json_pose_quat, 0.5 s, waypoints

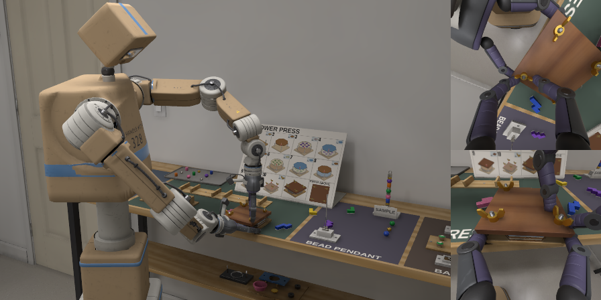R 405 133 11, 55 75 -37, 81 -59 0, 118, tips 0 -68 146, 0 67 147. L 443 108 60, 0 0 -100, -1 100 0, 21, tips 0 19 147, 0 -18 148. Base. Camera 337 -1414 692, 1 97 -26, 100 -1 -1
{"right": {"position": [0.405, 0.133, 0.011], "rotation": [0.256, -0.739, -0.374, -0.498], "gripper": 0.118, "thumb": [0.000, -0.068, 0.146], "index": [0.000, 0.067, 0.147]}, "left": {"position": [0.443, 0.108, 0.060], "rotation": [0.002, 0.006, -1.000, 0.000], "gripper": 0.021, "thumb": [0.000, 0.019, 0.147], "index": [0.000, -0.018, 0.148]}, "base": [0.000, 0.000, 0.000]}

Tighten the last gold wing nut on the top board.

{"right": {"position": [0.406, 0.133, 0.011], "rotation": [0.253, -0.740, -0.376, -0.497], "gripper": 0.103, "thumb": [0.000, -0.052, 0.149], "index": [0.000, 0.040, 0.150]}, "left": {"position": [0.441, 0.107, 0.060], "rotation": [0.003, 0.110, -0.994, 0.001], "gripper": 0.004, "thumb": [0.000, 0.016, 0.144], "index": [0.000, -0.017, 0.146]}, "base": [0.000, 0.000, -0.001]}
